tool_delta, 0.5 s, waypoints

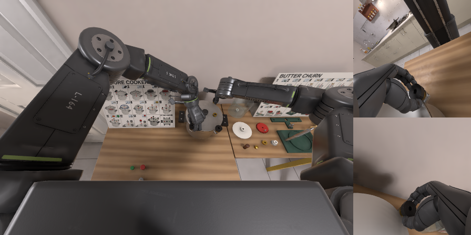R 222 513 434, -1 100 -1, 40 2 92, 27, tips 12 19 104, 20 59 105, 5 58 105, -8 35 49, -18 34 44. L 79 510 269, 1 100 0, -49 1 87, 26, tips 11 -19 104, 20 -58 105, 5 -57 104, -8 -36 47, -18 -35 43. Base. Head 0 58. Camera 678, 0 85 53, 100 0 0

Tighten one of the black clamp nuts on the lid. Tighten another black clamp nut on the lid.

R501500498498498444510t499495500i500505500m500506500r500499501l500500501 L502502501499501443508t500505500i500495500m500496500r500500500l500500500 B500500500
